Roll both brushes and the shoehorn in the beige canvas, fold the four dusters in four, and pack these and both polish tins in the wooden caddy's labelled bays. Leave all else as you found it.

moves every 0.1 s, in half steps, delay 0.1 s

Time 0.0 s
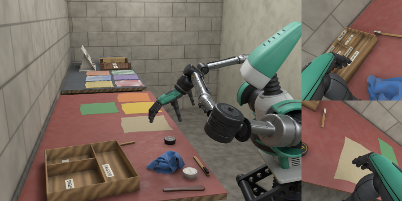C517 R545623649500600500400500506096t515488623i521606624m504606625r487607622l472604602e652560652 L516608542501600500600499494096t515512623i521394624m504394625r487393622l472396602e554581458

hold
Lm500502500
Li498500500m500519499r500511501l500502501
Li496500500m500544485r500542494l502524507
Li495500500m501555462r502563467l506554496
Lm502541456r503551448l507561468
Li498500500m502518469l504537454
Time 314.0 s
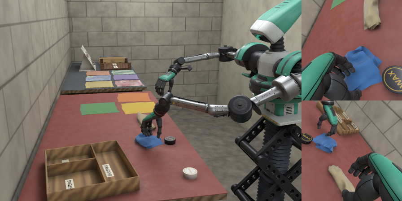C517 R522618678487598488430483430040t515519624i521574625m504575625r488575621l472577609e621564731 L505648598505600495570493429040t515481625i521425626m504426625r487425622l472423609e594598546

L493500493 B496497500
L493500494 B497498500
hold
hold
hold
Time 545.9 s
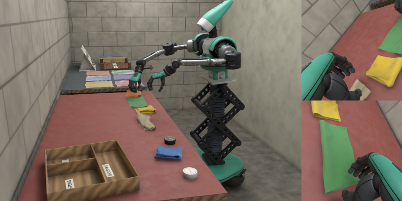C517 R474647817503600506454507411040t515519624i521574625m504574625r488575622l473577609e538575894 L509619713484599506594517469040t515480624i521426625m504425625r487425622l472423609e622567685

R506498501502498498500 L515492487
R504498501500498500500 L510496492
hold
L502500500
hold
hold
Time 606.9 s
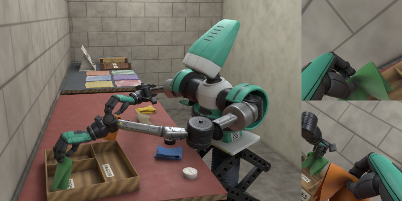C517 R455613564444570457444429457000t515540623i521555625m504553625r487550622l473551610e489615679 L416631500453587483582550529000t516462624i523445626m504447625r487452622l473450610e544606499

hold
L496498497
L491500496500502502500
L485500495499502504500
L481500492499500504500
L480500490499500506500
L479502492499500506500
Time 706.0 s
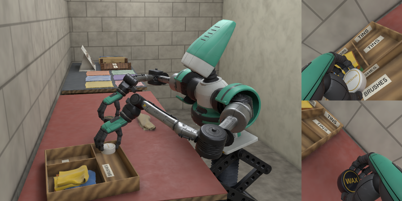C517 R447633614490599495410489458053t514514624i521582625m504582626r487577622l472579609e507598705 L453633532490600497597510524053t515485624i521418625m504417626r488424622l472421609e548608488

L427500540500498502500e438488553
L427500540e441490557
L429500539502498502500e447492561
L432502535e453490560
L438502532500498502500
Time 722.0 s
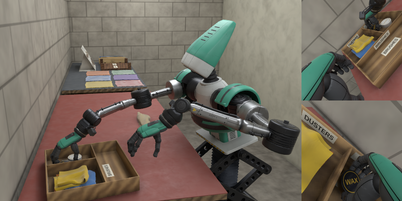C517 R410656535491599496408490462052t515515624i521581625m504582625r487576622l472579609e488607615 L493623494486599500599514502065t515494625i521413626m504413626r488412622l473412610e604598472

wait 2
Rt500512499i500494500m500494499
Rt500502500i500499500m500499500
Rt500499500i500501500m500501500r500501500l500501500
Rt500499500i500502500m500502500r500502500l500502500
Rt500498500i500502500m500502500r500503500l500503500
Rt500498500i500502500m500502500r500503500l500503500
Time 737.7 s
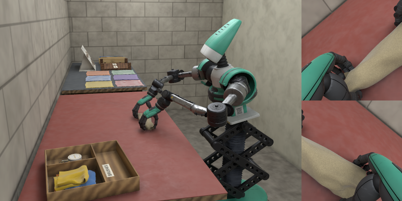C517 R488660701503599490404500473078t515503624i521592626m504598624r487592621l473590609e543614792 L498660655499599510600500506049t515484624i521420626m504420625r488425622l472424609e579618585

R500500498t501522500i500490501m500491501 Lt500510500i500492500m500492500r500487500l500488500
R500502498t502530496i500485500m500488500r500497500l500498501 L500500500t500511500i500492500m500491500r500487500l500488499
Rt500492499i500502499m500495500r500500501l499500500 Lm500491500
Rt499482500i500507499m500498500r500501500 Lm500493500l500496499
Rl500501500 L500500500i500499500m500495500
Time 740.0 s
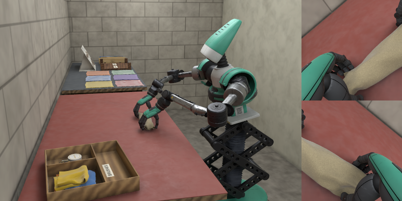C517 R488660701503599490404500473058t515511624i521584625m504583625r487585621l473583611e543614792 L498660655499599510600500506060t515491624i521416625m504417625r488416622l473414609e579618585

R500502500m500503500
Rt500504500i500499500m500499500r500495500l499502498 Lt500497500i500502500m500501500r500504500l500504500
Rt500510500i500496500m500498500r500493500l499497498 Lt501489499i500506500m500503499r500506500l500506500
Rt501516499i500492500m500495500 Lt501479498i500511500m500506499l500506500
Rt500499500i500499500m500499500r500502500l500502499 Lt500501500i500501500m500501500r500499500l500498500
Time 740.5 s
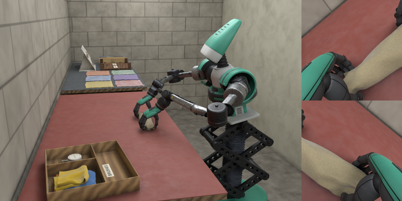C517 R488660701502599490404500473048t515518624i521580625m504582625r487579621l473580609e543614792 L498660655499599510600500506045t516481624i521421625m504420625r488421622l473419609e579618585

Rt500498500i500499500r500500501l500501500 Lt499502501i500501500m500500501r500501500l500501500
R500500500t500506499i500495500m500497500r500495500l500495500 L500500500t499509501i500497500m500500501r500499500l500499500
Rt501517497i500491499m500495499 L500502500t500503500
Rt500512498i500494499m500496500
R500502500t500507499i500495499m500496500r500497500l500497500 Lt500496500i500502500m500501500r500505499l500504500
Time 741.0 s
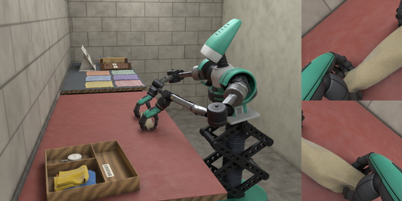C517 R488660701503599490404500473031t516530622i521572625m504578624r487575621l472577609e543614792 L498660655499599510600500506050t515486624i521421625m504421625r488420622l473418609e579618585

Rt500500501i500498500r500496500l500496500 Lt501486498i500507499m500503499r500506500l500506500
Rt500498501i500499500 Lt502477496i500512499m500506499
Rt500497501m500498500r500497500l500497500 L500500500t502476494i500513498m500508499r500504500l500504500
Rt500497501i500500501r500499500l500499500 L500500500t501481495i500512498m500508499r500505500l500504500
Rt499495501i500501501r500501500l500501500 Lt500494499i500507499m500506500r500507500l500506500
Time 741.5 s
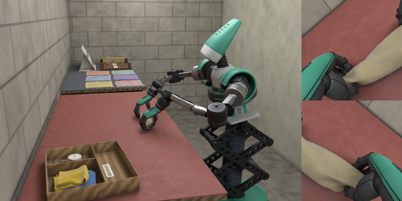C517 R488660701503599490404500473030t516528623i521571625m504576625r487570621l472572609e543614792 L498660655500599510600500506013t517460619i521434624m504429624r488428622l473426609e579618585

Rt499492501i500503501m500499501r500504500l500504500 Lt499503502i500502500r500507500l500507500
Rt499492501r500505500l500505500 Lt499507503i500500501r500505500l500506500
Rt500492501i500502500r500503500l500503500 L500502500t499506503m500502501r500504500l500505500
Rt500494500m500499500 Lt499505502i500499501
Lt500504501r500503500l500502500
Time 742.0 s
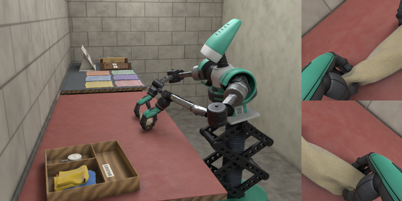C517 R488660701502599490404500473040t515519625i521574626m504575625r487575622l472577609e543614792 L498660655499599510600500506017t515466623i521435625m504433625r488436622l472434609e579618585

Rt500497500m500499500 Lm500501500l500502500
Rt500501500i500499500r500496500l500496500 L502502500t500502501r500501500l500501500
Rt501513498i500493499m500497500r500494500l500494500 Lt500505501i500498500m500498500r500496500l500496500
R502500500t502525494i500487497m500494498r500495500 Lt500508501i500495500m500496501r500491500l500491500
Rt503532491i500484496m500491498r500497500 Lt500509501i500494501m500495501r500491500l500491500
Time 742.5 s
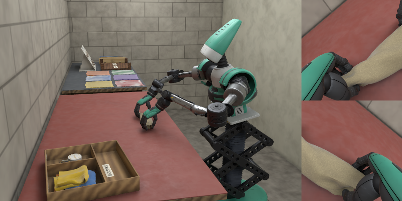C517 R488660701503599490404500473026t516529622i521568624m504572625r487570622l472571609e543614792 L498660655499599510600500506025t515472624i521432625m504433624r488434622l472432609e579618585

R500500500t502519494r500497500l500497500 L500500500i500496500m500495501l500494500
Rt500504500i500496500m500496500r500495500l500495500 Lt500505500m500494501
R498500500t499495503i500499501m500498501r500494500l500494500
R500502500t499489504i500502501m500500501 Lm499496501
Rt499490503i500502501m500500501r500496500l501496500 Lt499500500
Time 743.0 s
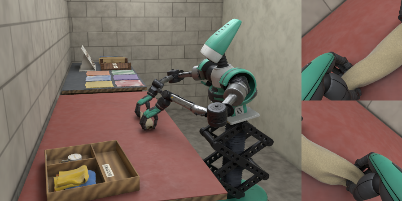C517 R488661701503599490404500473009t516539621i521561624m504565624r487563622l472565609e543614792 L498660655499599510600500506036t515479624i521428625m504428625r488428622l472426609e579618585

R500502500m500500501 Lt500499500
hold
Rt500498501l500499500 Lm500497501
Rt500498501i500501500l500501500 Lt500499500m500499501r500503500l500503500
Rt500495502i500503501m500502501r500504500l500504500 Lt501488498i500505499m501502500r500505500l500505500
Rt499492502i500505501m500504501r500508500l500508500 Lt502476494i500511498m501505499
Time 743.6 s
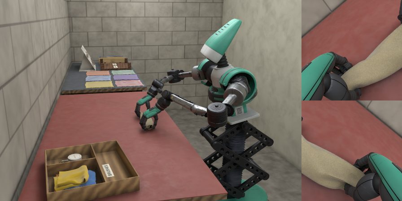C517 R488660701502599490404500473017t516533623i521564625m504565625r487561622l473564609e543614792 L498660655499599510600500506033t515476624i521429625m504428625r488431622l472428609e579618585

Rt499492501i500505501m500505501r500509500l500508500 L500500500t503470490i499516496m500508498l500503500
R502502500t499492501 Lt502479492m500508498r500503500l500503500
R502502500t499492501i500502500m500503501 Lt500495499i500506499m500505500r500505500l500505500
Rm500503500 L500500500t499505503i500502501m500502501
R500502500t500494500 Lt499507504i500501501r500504500l500504500
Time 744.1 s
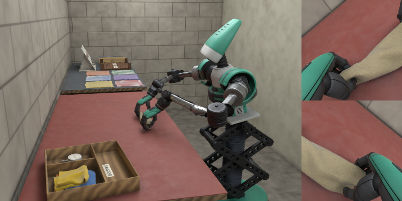C517 R488660701503599490404500473030t515525625i521569626m504569625r487570622l473572609e543614792 L498660655500599510600500506002t517455619i520440624m504437624r488437622l472435609e579618585

L500502500t499507503r500504500l500504500
Rm500499500 Lt499505502
R500500500t500498500 L500502502t499504502i501499501m500500501r500503500l501503500
Rt500505499i500497499r500495500l500496500 Lt500504502i501498501
Rt501514497i500493498m500498499l500495500 L500502500t500503501
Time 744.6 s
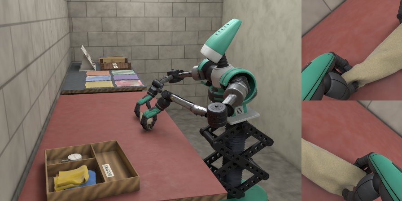C517 R488660701503599490404500473032t515522624i521569625m504570625r487569622l473571609e543614792 L498660655499599510600500506010t515464623i521439625m504438624r488441622l473440609e579618585

R500502500t502521495i500490497m500496498r500495500 Lm500500501r500501500l500501500
Ri500492498
Rt500507499i500496500m500497500r500498500l500498500
Rt500499501i500498501m500499501r500498500l500498500 L502502500t500502500
R500500498t500496502r500497500l500497500
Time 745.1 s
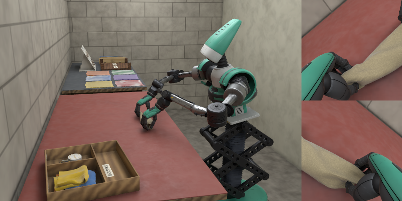C517 R488661701503599490404500473012t516537621i521562624m504566624r487564622l472566609e543614792 L498660655499599510600500506012t515466623i521438625m504438625r488442622l473441609e579618585

R502502498m500499501r500496500l500497500
Rt500497501i500499500l500497500 L500500500
Rt500497501l500497500
R500502500r500498500 L500502500
Rt500497501i500501500r500499500l500499500 Lm500499500
Rt499496501i500503500m500501500r500503500l500504500 Lt500503501i500498500m500497500r500496500l500496500
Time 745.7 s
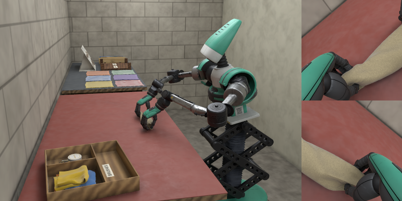C517 R488660701502599490404500473015t516533623i521561625m504565625r487559622l472561609e543614792 L498660655499599510600500506014t515467623i521438625m504438625r488442622l473441609e579618585

Rt499495501i500505500r500507500l500507500 Lt500505501i500496501m500496501r500492500l500492500
Rt499495501i500505501m500502501r500508500l500508500 Lt500506501i500495500m500495501r500491500l500492500
Rt499494501 Lt500506501i500497500l500494500
L500500500t500506501m500496501
R500502500t500495501
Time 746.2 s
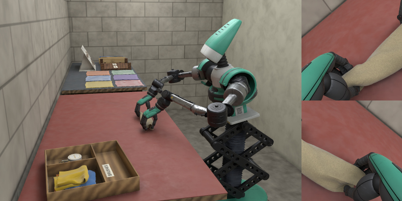C517 R488660701503599490404500473023t515528624i521567626m504566625r487567622l472569609e543614792 L498660655500599510600500506023t515472624i521434625m504434625r488433622l473431609e578618585

Rm500502500 L500502500t500504500m500497500
Rt500503499i500497499m500499499r500494500l500494500 Lt500496499i500501500m499500500r500505500l500504500
R502502500t501512497i500493498m500496499r500493500l500493500 Lt501487497i500505499m500503499r500506500l500505500
Rt502520494i499489497m500494498 L500500500t502477493i499510497m500506498l500505500
R500500502t503526491i499487496m500493498 Lt503471489i499514496m501508498
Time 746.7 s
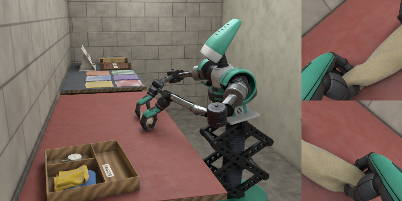C517 R488660701503599490404500473011t516537622i521561624m504563624r487561622l472563609e543614792 L498660655500599510600500506010t516462622i521438624m504436624r488438622l472436609e579618585

Rt502521491i499488496m500494498r500499500l500499500 Li499512496m500507498
Rt502519492i500487496r500499500l500499500 L500500500m500505499r500501500l500502500
R500500498t503518492m500495499r500498500l500498500 Lt501488495r500502500l500502500
Rt503516494r500498500l500498500 Lt501491496i500510497r500503500l500503500
R500502498t502513495i499488496r500497500l500497500 L500502500t501496499i500508498m500502500
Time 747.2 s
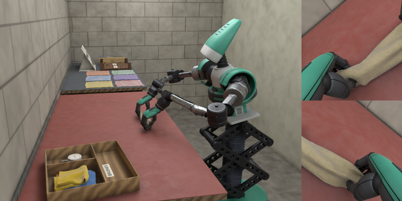C517 R488660701503599490404500474005t515542621i521562625m504560624r487559622l472561609e543614792 L498660655500599510600500506000t516453619i520440624m504441623r488440622l472439609e579618585

Rt502508497i499490497m500496499 Lt500500501i500506499m500501501r500502500l500502500
Rt501504499i500493499m500498500r500498500 Lt500503502i500504500m500500501
R500502500t501501500i500495499m500499500 Lt499504502i500502500r500502500l500502500
Rt502509497i500491498m500497499l500499500 L502502502t500498500i500504499m500501500r500502500l500502500
Rt503515494i500488496m500495498r500499500 Lt500498500
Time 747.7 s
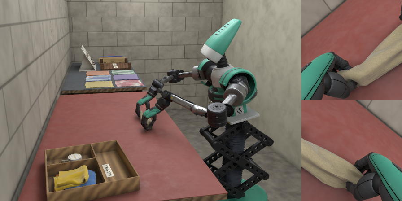C517 R488660701503599490404500473006t515539622i521561625m504560625r487556622l472558609e543614792 L498660655499599510600500506000t516457622i520442625m504441624r488443622l472442609e579618585

Rt504522491i500485495m501493498 Lt501491497i500507498m500503500r500501500
Rt504523489i499484494m501493497 Lt503481491i500512495m500506498r500501500l500501500
Rt504523489r500499500l501499500 L500500500t503479489i500514494m501506497r500502500
R500500500t504524489i499483494m500493497 Lt503479489m501506497l500502500
R500500500r500499500l500499500 Lm500504499
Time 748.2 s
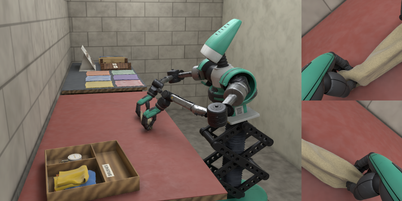C517 R488660701503599490404500473004t514541622i521561626m504559625r487555622l473557609e543614792 L498660655500599510600500506000t516454621i521442625m504445623r488446622l472444609e579618585

Rm500492497r500499500l500499500 L500502502m500504499
Ri498482493r500499500l500498500 Li499515495
Rt504524489r500499500 L500500502r500501500
Lm500504498
Ri500481493 Lt503479490i498516494l500501500
Rr500499500
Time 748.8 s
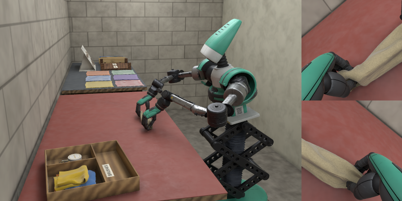C517 R488660701503599490404500473003t514541622i521560626m504559625r487553622l473555609e543614792 L498660655499599510600500506000t516454621i521442625m504446623r488447622l472445609e579618585

Rm501491496 Lt503479489m501504498
Rt504525488 Lt503478489i499517493m501505498r500501500
Ll500501500
hold
L500500500
R500498498 L500498500
R500496498 L500496502
R500492498 L500492502
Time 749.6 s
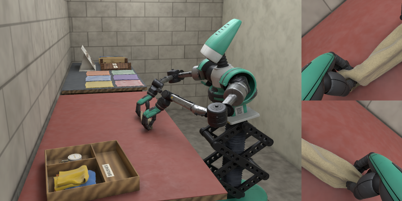C517 R488660701503599490404500474003t514541622i522560626m505559625r487553622l473555609e543614792 L498660655500599510600500506000t516453622i521442625m504446624r488448622l472446609e579618585

R502486498l500499500 L500486502
R502482498 L500484502
R500482498 L500482502
R500482498 L502480500
R500480498 L502480500m500506498
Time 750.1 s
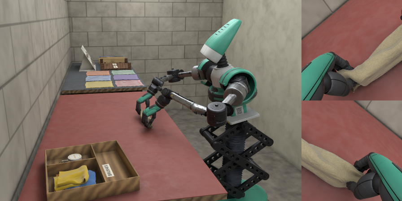C517 R488656701503599490404500474002t513542622i522558625m505558625r487553622l472554609e542613792 L498656655500599510600500506000t516453622i521441625m504446624r488448622l472446609e578617585

R500478498 L500480502
R500480500r500499500 L500480502r500501500
R502482500 L500482502i499518493
R502482498 L500484502
R500484498 L500484502i498518493
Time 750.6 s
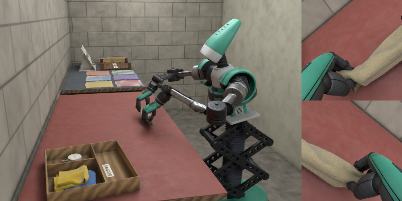C517 R488652701503599490404500474002t513542622i522558625m505558625r487552622l472554609e542611792 L498652655500599510600500506000t516453622i523442626m504447624r488449622l472446609e578615585

R500488498 L502486502l501501500
R500492498 L502490502
R500494498
hold
hold
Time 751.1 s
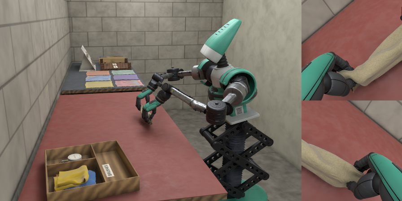C517 R488650701503599490404500474001t513542622i522558625m505558625r487552622l472554609e542611792 L498650655500599510600500506000t515453622i521442626m504447624r488449622l473447609e577615585

hold
hold
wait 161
B500501500
B501502500
B501504501
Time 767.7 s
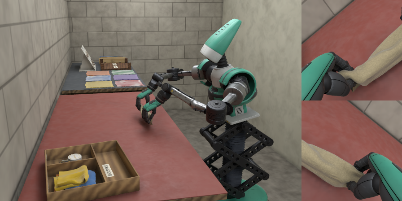C517 R488650701503599490404500474001t513542622i522558625m505558625r487552622l472554609e542611792 L498650654500599510600500506000t515453622i521442626m504447624r488449622l473447609e577615584

B502505502
B502506502
B503507501
B503509501
B503509502
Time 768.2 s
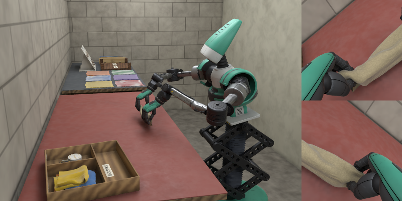C517 R488650696503599490404500473001t513542622i522558625m505558625r487552622l472554609e541611788 L498650650500599510600500506000t515453622i521442626m504447624r488449622l473447609e577615580

B503509502
B503510502
B503510502
B503509502
B503509502
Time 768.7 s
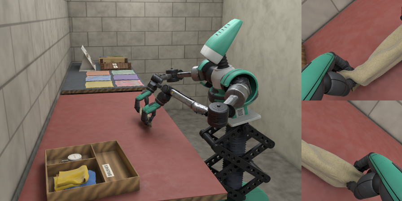C517 R487650690503599490404500472001t513542622i522558625m505558625r487552622l472554609e539611782 L497650643500599510600500507000t515453622i521442626m504447624r488449622l473447609e577615574

B502508502
B502507502
B502506501
B502505501
hold
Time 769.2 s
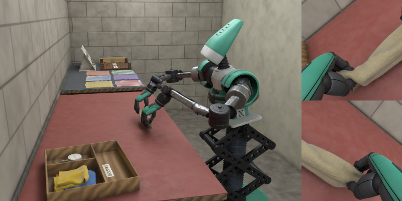C517 R486650685503599490404500472001t513542622i522558625m505558625r487552622l472554609e538611777 L497650639499599510600500508000t515453622i521442626m504447624r488449622l473447609e578615570

B501501500
hold
B500502500
B500503501
B501505501
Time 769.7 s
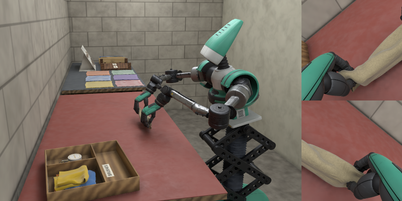C517 R486650684503599490404500472001t513542622i522558625m505558625r487552622l472554609e538611776 L497650638500599510600500508000t515453622i521442626m504447624r488449622l473447609e578615569

B502506501
B503507502
B503508502
B503509502
B503509502
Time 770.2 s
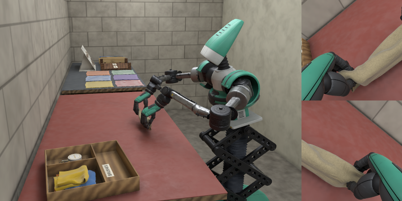C517 R486650679503599490404500471001t513542622i522558625m505558625r487552622l472554609e537611771 L497650633499599510600500508000t515453622i521442626m504447624r488449622l473447609e578615565

B503509502
B503510502
B503510502
B503509502
B503508502
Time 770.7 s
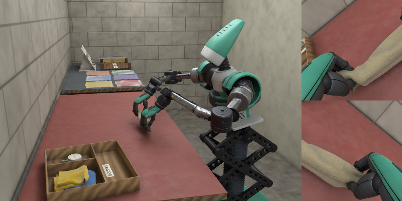C517 R485650672503599490405500470001t513542622i522558625m505558625r487552622l472554609e536611765 L497650626499599510600500509000t515453622i521442626m504447624r488449622l473447609e578615559

B502507502
B502506501
B502505501
B501504501
B501503500
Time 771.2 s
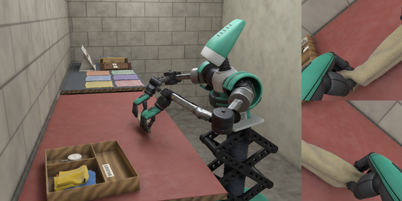C517 R485650668503599490405500470001t513542622i522558625m505558625r487552622l472554609e535611761 L496650622499599510600500510000t515453622i521442626m504447624r488449622l473447609e578615555

hold
hold
R500498500 B500502501
B501504501
B502506501
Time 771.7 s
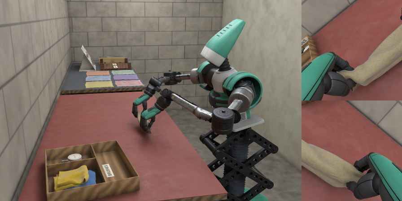C517 R485650667503599490405500470001t513542622i522558625m505558625r487552622l472554609e535611760 L496650621499599510600500510000t515453622i521442626m504447624r488449622l473447609e578615554

B502507502
B502508502
B503508502
B503509502
B503509502
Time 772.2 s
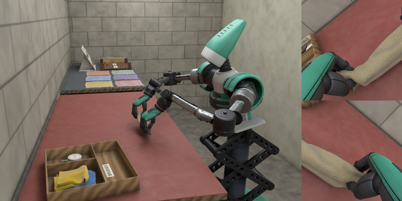C517 R484650662503599490405500469001t513542622i522558625m505558625r487552622l472554609e533611755 L496650616499599510599500511000t515453622i521442626m504447624r488449622l473447609e579615549

B503510502
B503510502
B503509502
B503508502
B503507501
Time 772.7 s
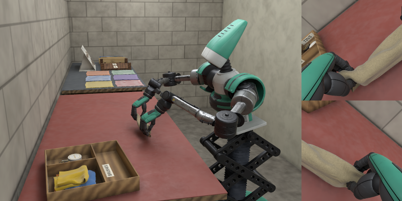C517 R484650655503599490405500468001t513542622i522558625m505558625r487552622l472554609e532611749 L496650609499599510599500511000t515453622i521442626m504447624r488449622l473447609e579615544

B502506501
B502505501
B501504501
hold
hold
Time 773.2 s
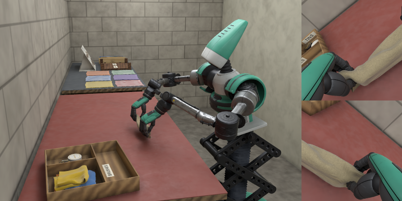C517 R483650652503599491405500468001t513542622i522558625m505558625r487552622l472554609e532611746 L496650606499599510599500512000t515453622i521442626m504447624r488449622l473447609e579615541

B501501500
B501503501
B501505501
B502506501
B503507501
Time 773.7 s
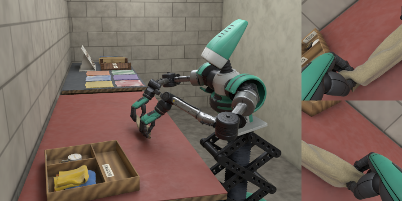C517 R483650650503599490405500468001t513542622i522558625m505558625r487552622l472554609e531611744 L496650604499599510599500512000t515453622i521442626m504447624r488449622l473447609e579615539

B503508502
B502508502
B503509502
B503510502
B503510502
